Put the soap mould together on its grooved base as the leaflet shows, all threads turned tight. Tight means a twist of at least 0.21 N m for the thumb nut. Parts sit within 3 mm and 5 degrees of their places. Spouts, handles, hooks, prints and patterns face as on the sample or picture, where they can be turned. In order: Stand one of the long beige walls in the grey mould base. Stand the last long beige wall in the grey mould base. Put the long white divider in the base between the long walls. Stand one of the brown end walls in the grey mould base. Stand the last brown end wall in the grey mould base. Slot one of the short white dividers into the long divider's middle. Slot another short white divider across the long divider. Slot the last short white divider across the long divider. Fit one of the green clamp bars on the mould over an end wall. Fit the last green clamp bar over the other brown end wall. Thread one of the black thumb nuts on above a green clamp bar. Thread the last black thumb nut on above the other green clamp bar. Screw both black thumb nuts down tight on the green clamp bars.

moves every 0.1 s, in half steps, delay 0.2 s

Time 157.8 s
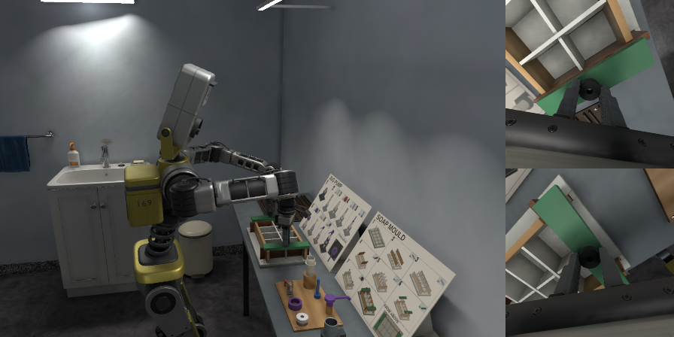C517 R534682594500600500454500411028e525596529 L521682662500600499430500572028e453611680

R502502499500610500500 L501500502500606500500
R502502499500598500500 L501500502500594500500
R502502499500558500500 L501500502500556500500
R502500499500520500500 L501500502500520500500
hold
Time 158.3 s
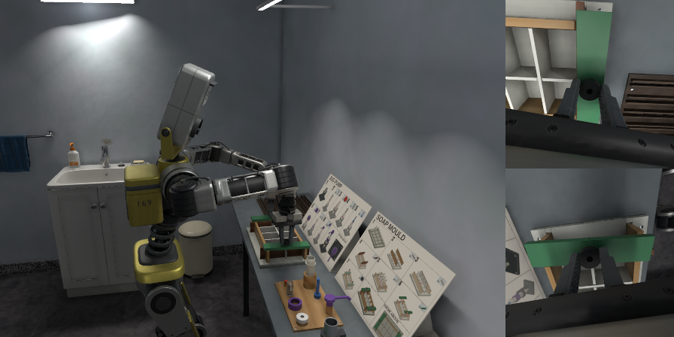C517 R534682594500600500402500478028e524594531 L521682662500600500507500600028e453611680

hold
R502500499500500500511 L503500501500498500511
hold
hold
R498500501502498499500 L499500498
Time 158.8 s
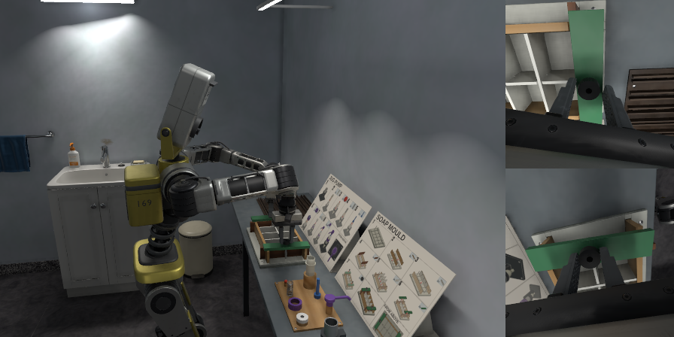C517 R534682594500600500402500480039e524594531 L521682663500600500508500600039e453611680

R498500501502488499500 L497500499500490500500
R500500500499448498500 L498500501500452500500
R500500500499410498500 L500500500500414500500
R500500500500394500500 L500502500500398500500
R500502500498392501500 L500500500500396500500e498498501
